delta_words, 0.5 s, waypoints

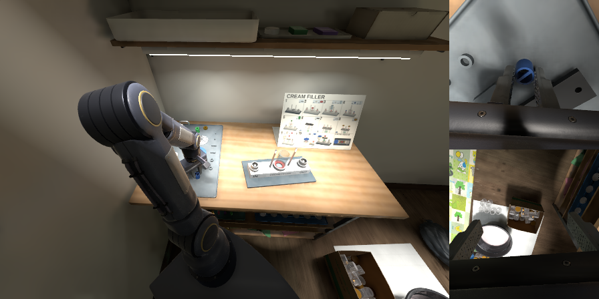R 494 405 -55, 0 100 0, -32 0 95, 110. L -134 611 406, 0 100 0, -74 0 -67, 25. Base. Head 43 47. Camera 647, 0 73 68, 100 0 0

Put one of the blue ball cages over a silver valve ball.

R right 0 L right 8 up 23 tipaway 0 close 3
